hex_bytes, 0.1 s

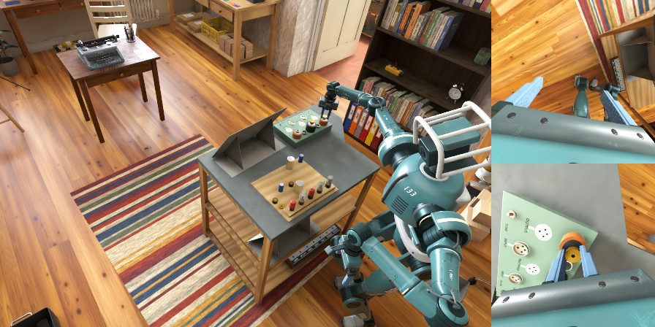R 553 1174 1623, -1 100 0, 96 0 -28, 26. L 411 1074 571, 0 100 0, 1 0 100, 110. Base. Camera 1282, 4 70 71, 100 -5 0

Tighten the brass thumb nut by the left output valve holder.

8088038017F87F2A8BD58800800800800800800000800800800
